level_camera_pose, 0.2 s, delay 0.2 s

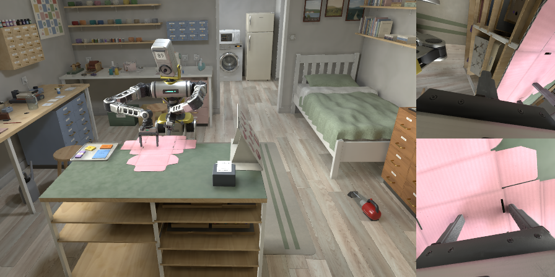R -423 868 1777, -1 98 -18, -100 0 3, 99. L -322 909 1960, -18 85 -49, -2 -50 -87, 0. Base. Camera 1704, -1 42 91, 100 3 0
R394717694499598482400500503099 L420727740482585451498450413000 B500500500

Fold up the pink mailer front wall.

R394720694499598483400499503100 L419725738481586452498451413000
